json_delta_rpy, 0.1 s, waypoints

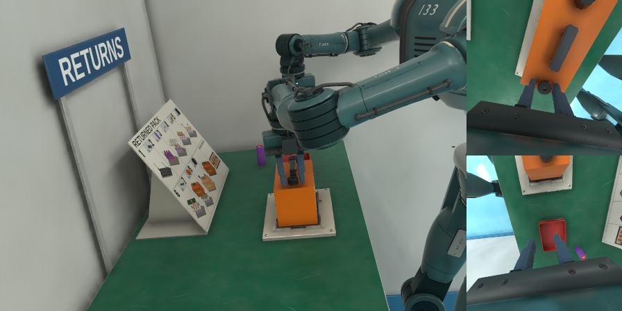R 391 -312 191, 0 0 -100, 99 11 0, 37. L 415 -22 132, 0 -1 -100, -99 -13 1, 33. Base. Camera 366 1053 593, 16 -93 -34, -98 -11 -15

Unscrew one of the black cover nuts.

{"right": {"position": {"x": 0.1, "y": -0.2, "z": -0.2}}, "left": {"position": {"x": -0.9, "y": 0.1, "z": -0.2}, "rotation": {"roll": 0.0, "pitch": -0.3, "yaw": -30.0}}, "base": {"forward": 0.7, "left": 0.5, "turn_left": 0.0}}
